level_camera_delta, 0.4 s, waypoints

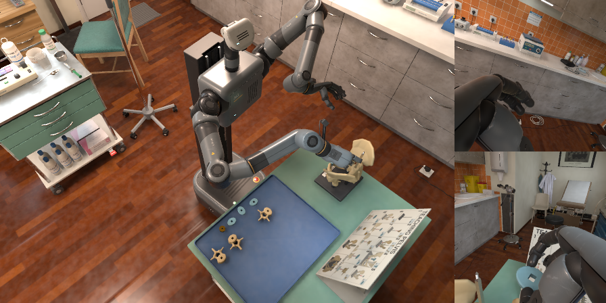R 445 1051 681, 52 80 30, 68 -18 -71, 17, tips 18 23 108, 26 67 110, 6 45 63, -14 43 57. L 454 1034 979, 66 51 -55, -64 0 -77, 72, tips 17 -2 123, 28 -91 124, 6 -90 125, -17 -91 121. Base. Camera 1389, -3 82 57, 100 3 0

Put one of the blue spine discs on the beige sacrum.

R593510560502461529485t500502499i499494498m500500500r500500501 L500500500500500500501t500500500i500500500m500500500r500500500 B500500500
